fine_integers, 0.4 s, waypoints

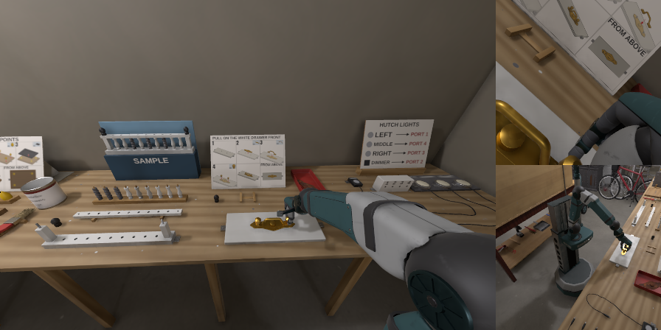R 528 121 904, 0 0 -100, 98 22 0, 11, tips 15 27 124, 15 63 126, 6 44 65. Base. Head 12 31. Camera 28 191 1451, 84 17 -52, 20 -98 0
52780,12130,90414,19622,24531,15,1141,1491,2727,12421,1521,6298,12569,613,4438,6475,0,0,0,2014,5434

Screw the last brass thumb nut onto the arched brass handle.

52798,12114,90416,19625,24528,7,1559,335,2571,12421,2566,6479,12553,615,4373,6908,9,1,-3,2008,5453
